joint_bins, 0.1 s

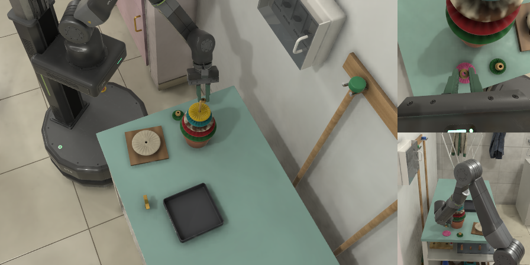R joints -15 43 102 -48 36 -71, 579 -9 80, 26 -38 -89, -82 -57 0, 20. Torso joints 441. Base. Camera 887 -887 1454, -17 47 -87, 91 42 5

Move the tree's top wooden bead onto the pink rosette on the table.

129 133 129 119 124 138 39 128 128 128 128
